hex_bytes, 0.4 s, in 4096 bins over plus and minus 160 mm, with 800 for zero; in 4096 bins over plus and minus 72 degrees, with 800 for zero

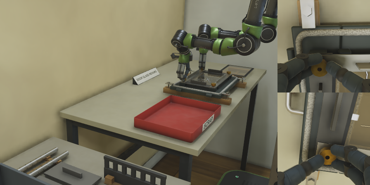R 412 481 1954, 0 100 -1, -26 -1 -96, 9, tips 0 -8 138, 12 18 145, -12 18 146. L 260 485 1701, 0 100 -1, 60 1 80, 10, tips 0 11 142, 12 -11 144, -12 -22 146. Base. Camera 578, 1 32 95, 100 -2 0

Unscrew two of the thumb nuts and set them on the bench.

7EF8297E17AB82A3F7FFF8007588628008E38798008EF8707FD7D77E485C7EA401FFF8008F489A8007578568006DF88D8047FF800
